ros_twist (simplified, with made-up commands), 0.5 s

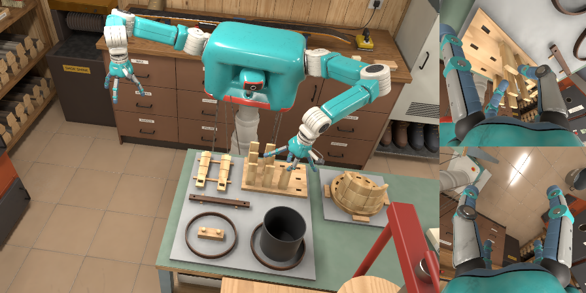R 441 -422 291, -1 -1 -100, -1 -100 1, 126, tips 0 -73 123, 72 0 123, 0 72 123, -72 0 123. L 513 229 162, 3 -22 -97, 99 12 0, 26, tips 0 20 123, 95 0 110, 0 -20 123, -92 0 112. Base. Camera 1431 164 1060, -71 -15 -69, -25 97 5

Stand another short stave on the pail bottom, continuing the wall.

right_twist: {linear: {x: 0.000, y: 0.000, z: 0.000}, angular: {x: 0.00, y: 0.00, z: 0.00}}
right_gripper: {position: 0.126}
right_thumb: {thumb_x: 0.000, thumb_y: 0.000, thumb_z: 0.000}
right_index: {index_x: 0.000, index_y: 0.000, index_z: 0.000}
right_middle: {middle_x: 0.000, middle_y: 0.000, middle_z: 0.000}
right_ring: {ring_x: 0.000, ring_y: 0.000, ring_z: 0.000}
left_twist: {linear: {x: 0.001, y: -0.001, z: -0.009}, angular: {x: 0.00, y: 0.00, z: 0.00}}
left_gripper: {position: 0.026}
left_thumb: {thumb_x: 0.000, thumb_y: 0.000, thumb_z: 0.000}
left_index: {index_x: 0.000, index_y: 0.000, index_z: 0.000}
left_middle: {middle_x: 0.000, middle_y: 0.000, middle_z: 0.000}
left_ring: {ring_x: 0.000, ring_y: 0.000, ring_z: 0.000}
cmd_vel: {linear: {x: 0.000, y: 0.000}, angular: {z: 0.000}}
